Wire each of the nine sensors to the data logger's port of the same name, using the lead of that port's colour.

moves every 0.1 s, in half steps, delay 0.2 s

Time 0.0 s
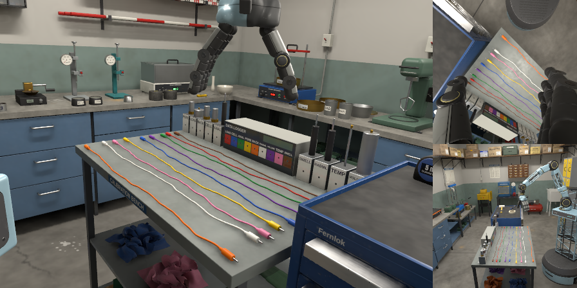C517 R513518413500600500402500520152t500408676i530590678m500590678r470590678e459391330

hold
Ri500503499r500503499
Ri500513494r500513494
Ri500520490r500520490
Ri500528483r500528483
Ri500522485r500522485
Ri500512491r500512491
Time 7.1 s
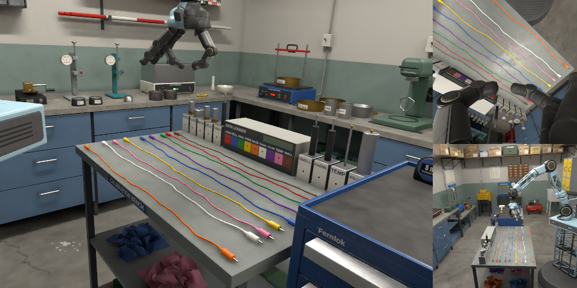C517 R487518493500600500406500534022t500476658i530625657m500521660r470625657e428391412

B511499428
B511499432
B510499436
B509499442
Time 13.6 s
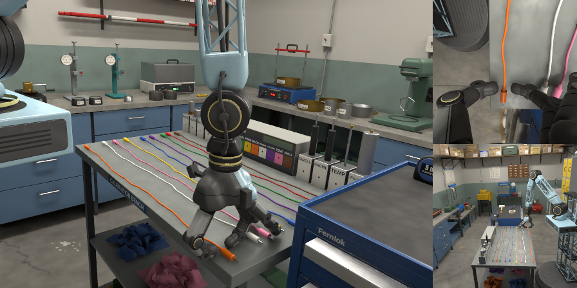C517 R508596392502600502577497564022t500476658i530625657m500521660r470625657e481414390

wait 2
R500498500t500504500m500496500
R500494500t500505500m500495500
hold
Rt500504500m500495500
Rt500503500m500495500
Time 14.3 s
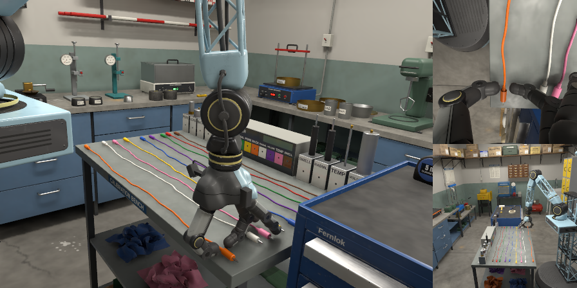C517 R508595392503600502577497564014t500480658i530625657m500517660r470625657e480413390

Rt500503500m500495500
Rt500504500m500495500
Rt500504500m500495500
Rt500504500m500495500
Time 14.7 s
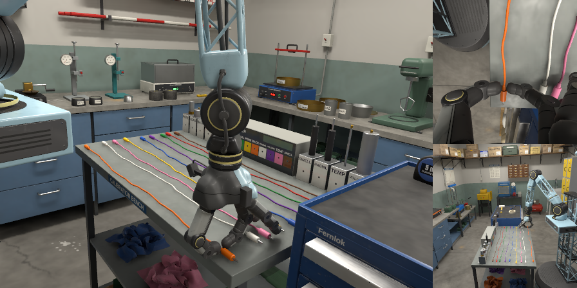C517 R508595392503600502577497564005t500483658i530625657m500512660r470625657e480413390

Rt500504500
Rt500501500m500499500
Rt500501499i500499501m500497498r500499501
R500492498t500502498i500494505m500495497r500494505
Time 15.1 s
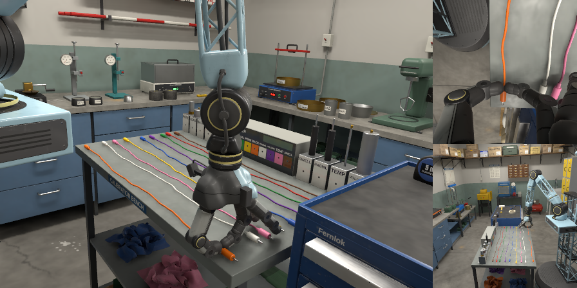C517 R508595392503600502577497564000t500486658i530625657m500509661r470625657e480413390

R500484500i500493506r500493506
R498474500t500503498i500492506m500494497r500492506
R498470500t500504498i500492506m500493497r500492506
R500478500i500492506m500493496r500492506
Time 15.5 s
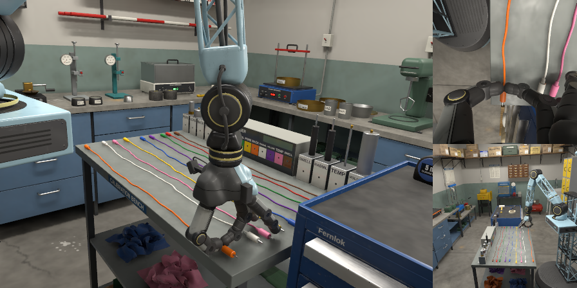C517 R507592391503600502577497564000t500486658i530618662m500508660r470618662e478411390

Rt500505497i500492505m500492495r500492505
Ri500492505r500492505
Ri500492505r500492505
Ri500492505r500492505
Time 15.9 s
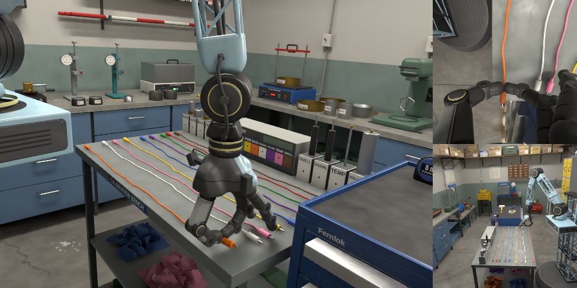C517 R508590391503600502577497564000t500486658i530608669m500508660r470608669e475409390

R502498500t500504498i500492505m500493496r500492505
R506490503500496500500i500492504r500492504
R513478510502490498500m500494497
R527466523503482496500t500503498i500498501m500495497r500498501
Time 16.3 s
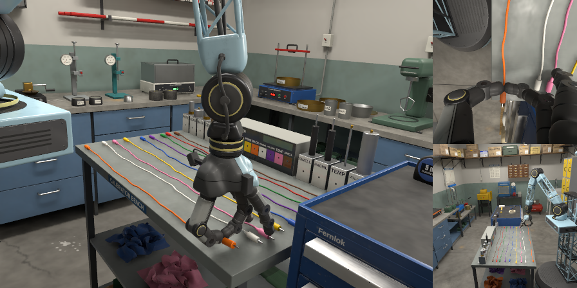C517 R508589392502600502576497565000t500486658i530599675m500508660r470599675e475409391

R540462533505474495500i500501499r500501499
R558464547506466497500i500503499r500503499
R574470558504460498500i500504498r500504498
R585480566502454500500t500503499i500504498r500504498
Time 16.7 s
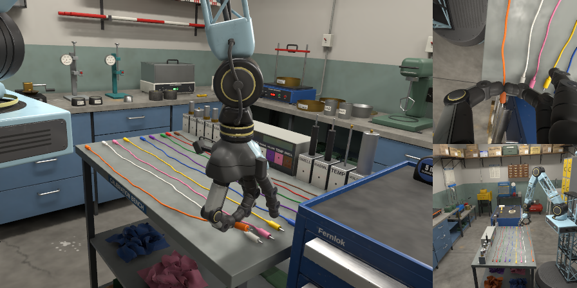C517 R516581399505600506563493578000t500486658i530598675m500508660r470598675e470405389

R590486574502452500500i500503498r500503498
R594488573502452500500i500503498r500503498
R592488573502452500500
R590488574502450498500i500502499r500502499
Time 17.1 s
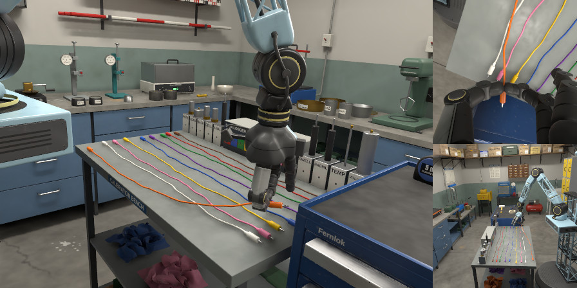C517 R535578413502600508533492594000t500486658i530602673m500508660r470602673e476410392

R584490574502450498500
R564492579500450498500
R538494584500450500500
R501496591502448500500
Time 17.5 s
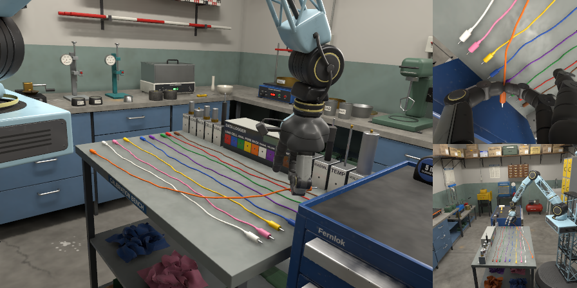C517 R552576429499600508496492600000t500486658i530604672m500508660r470604672e485417394

R471498594502446498500
R452500599502446498500
R442502602500450500500
R438506602500458500500
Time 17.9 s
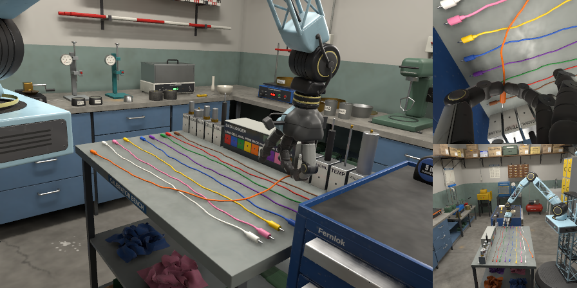C517 R548575449496600508458492591000t500486658i530604672m500508660r470604672e487420400

R438508604500468502500
R436508604500478502500
R438510604500486502500
R436510604500492504500
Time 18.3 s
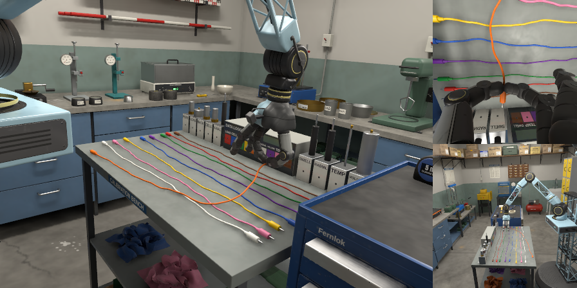C517 R535577471494600506437492577000t500486658i530604672m500508660r470604672e486421411

R438510604500494504500
R442510604500496504500
R448514599498496504500
R466520587498496504500
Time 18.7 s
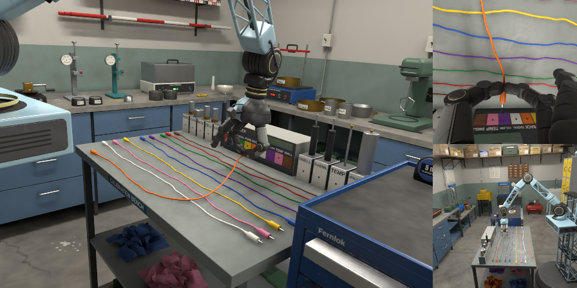C517 R522579493491599505434490574000t500486658i530604672m500508660r470604672e485424426

R489524574498496504500
R511526555499498506500
R521524538
R521518524500498504500
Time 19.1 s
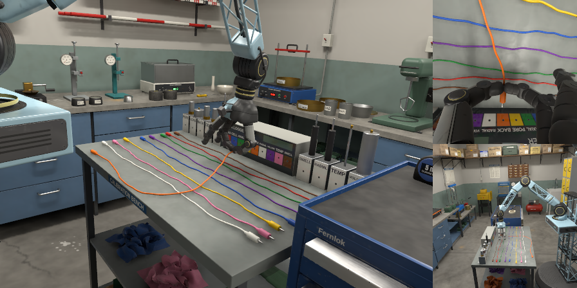C517 R518583509487599503432489573000t500486658i530604672m500508660r470604672e487432437

R516510512
hold
R504500502
R500498500
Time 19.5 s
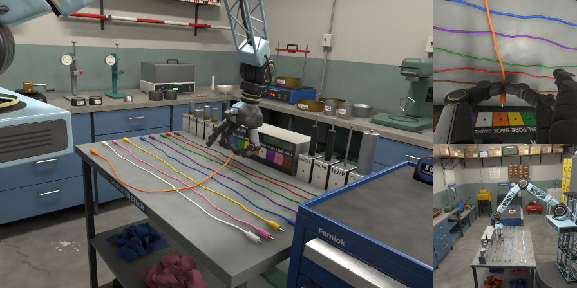C517 R522586512485599503432488572000t500486658i530604672m500508660r470604672e490437439

R500500500
R502500502
R513496508
R520492518
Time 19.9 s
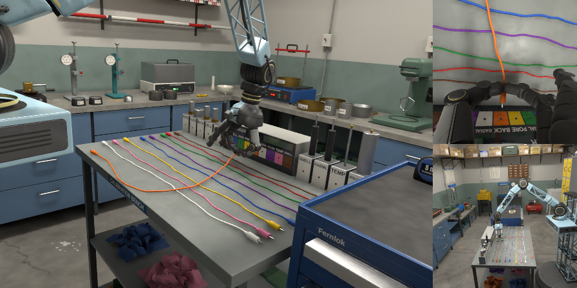C517 R522586512486599503432488572000t500486658i530604672m500508660r470604672e490437439

R525492521498500500500
R523494519
R516502514
R509508509
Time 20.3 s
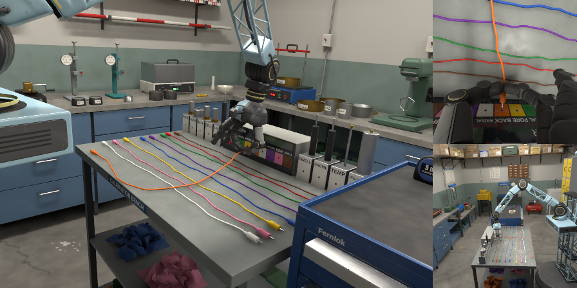C517 R527585516485599502432488572000t500486658i530604672m500508660r470604672e491440441

R505508505
R505506505
R505504505
R504502503503500496500
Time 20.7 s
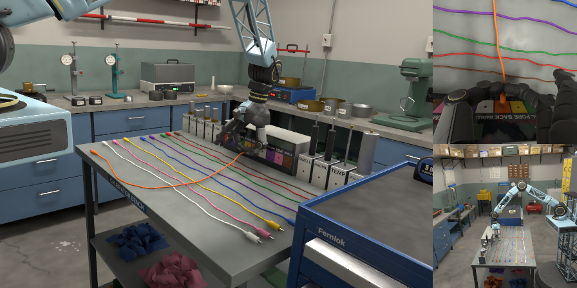C517 R528586518485599502432488572000t500486658i530604672m500508660r470604672e492442442

R502496504511498489500
R500492504518496480500
R501490506519496475500
R501492506518496480500
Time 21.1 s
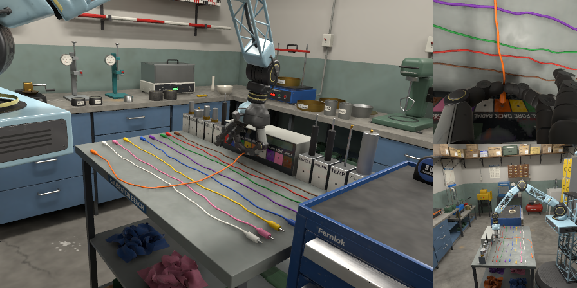C517 R529586518493599508430489570000t500486659i530604672m500508660r470604672e490438440

R501492506513498488500
hold
hold
hold
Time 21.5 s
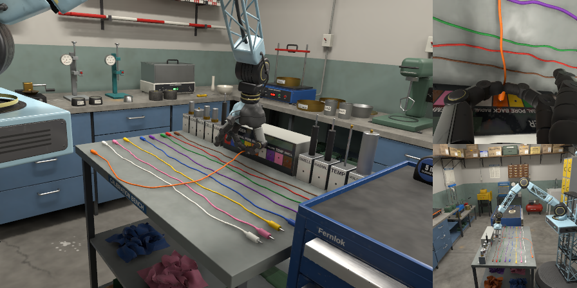C517 R529585519502599517428490569000t500485659i530604672m500508660r470604672e487433439

R505498505t500505497i500501499m500494497r500501499
R507498507t500506496i500497501m500492496r500497501
R509496511i500495503r500495503
R511496511i500493504r500493504
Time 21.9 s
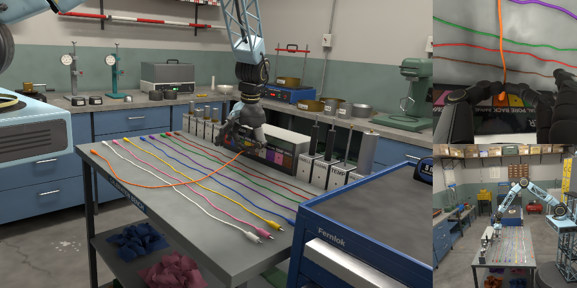C517 R529585519502599517428490569000t500485659i530604671m500508660r470604671e488434439

R512494513i500494503r500494503
R514494514
R516494518
R514496516i500498501r500498501
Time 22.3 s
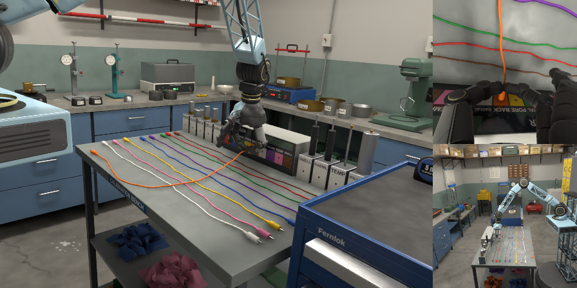C517 R530585520502599517428490569000t500485659i530596675m500508660r470596675e488434439

R514494514
hold
hold
R509496511t500505496i500503499m500493496r500503499
R505496507t500499497i500514493m500502498r500514493
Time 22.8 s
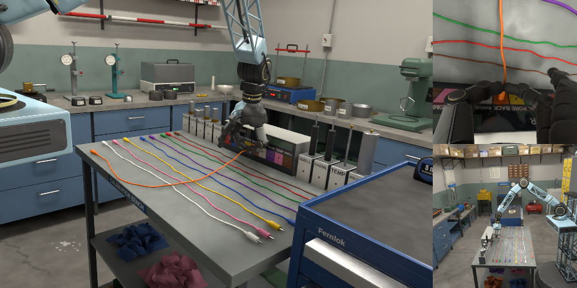C517 R530585520501599516428490569000t500485659i530595676m500508660r470595676e488435439

R498496500t500493500i500521487m500511500r500521487
R491494491t500491500i500524484m500514500r500524484
R484492486t500491500i500516489m500512501r500516489
R482496484t500495499i500510492r500510492
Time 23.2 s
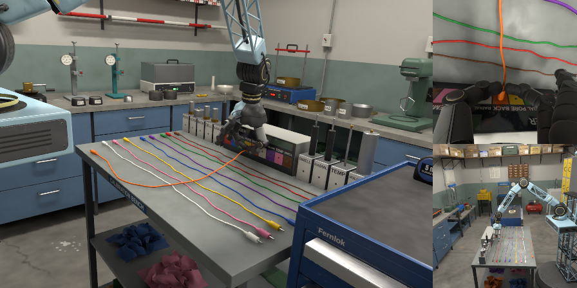C517 R529585520502598517428490569012t500481659i530614665m500515660r470614665e487433439

R486492488i500504496r500504496
R487484490
R481474490498498500500
R473468491498496500500
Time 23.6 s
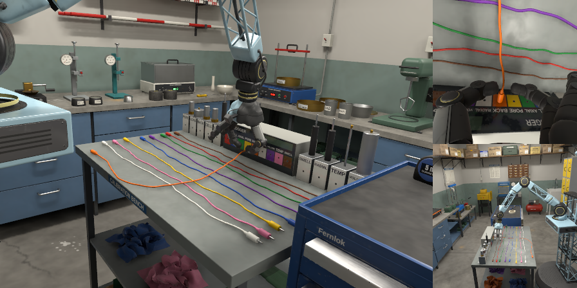C517 R526583517502598517428490568022t500476657i530624658m500521660r470624658e485430437

R455470497498490500500
R436474504498482500500
R415486514496472500500
R402494524496466500500
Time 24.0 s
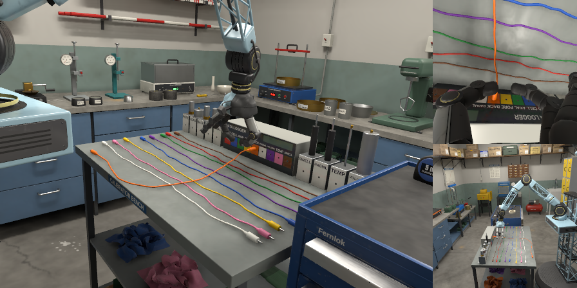C517 R517577516501599516423491563023t500476657i530624657m500521660r470624657e480423436

R395500529496464502500
R393500529496464500500
R393498529496464500500
R393498529496464500500
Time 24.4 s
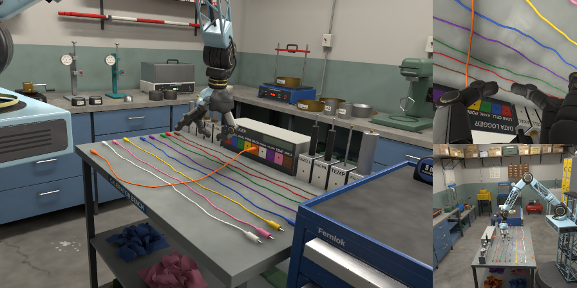C517 R495576522497599513409492542023t500476657i530624657m500521660r470624657e475420440

R393500527496464500500
R393500527496464500500
R393500527496464500500
R393498529496464498500
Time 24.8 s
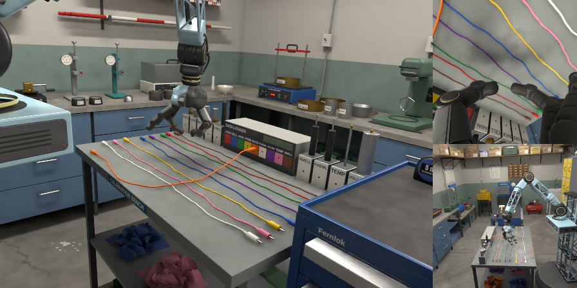C517 R473576528495599509402493517023t500476657i530624657m500521660r470624657e468419447

R394500527496464498500
R393500529496464498500
R393500529496464498500
R393498529498464498500
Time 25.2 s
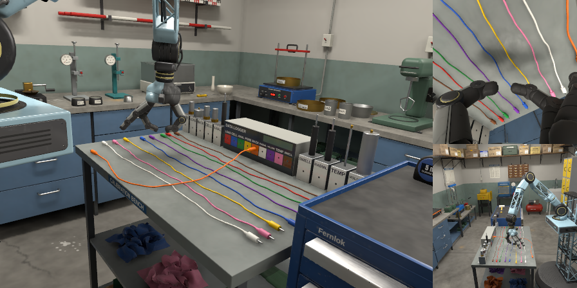C517 R450576534495600505401495490023t500476657i530624657m500521660r470624657e461419456

R393498527498464498500
R394500527498464498500
R395500529498464498500
R395500529498464498500
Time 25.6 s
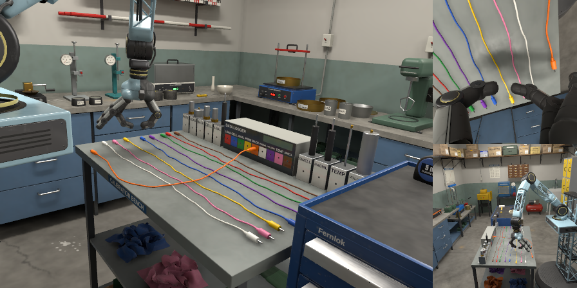C517 R427576540496600502407496464023t500476657i530624657m500521660r470624657e452420465

R400498524498468496500
R414500521498472496500
R437500516500478498500
R461500511500486500500
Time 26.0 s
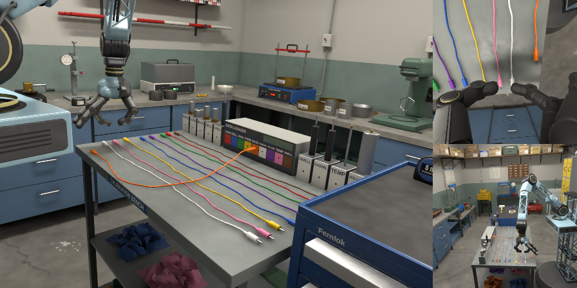C517 R407576545498600499418498443023t500476657i530624657m500521660r470624657e443423474

R482498504
hold
R500500500
hold
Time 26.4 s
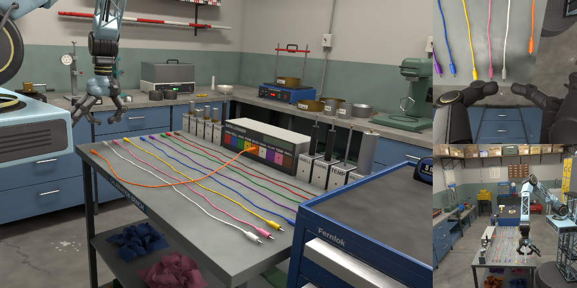C517 R401576546498600498422498438023t500476657i530624657m500522660r470624657e441424477

R502502500
R502510498500502500500
R503520496500506500500
R503538492500510500500
R505556487500514500500
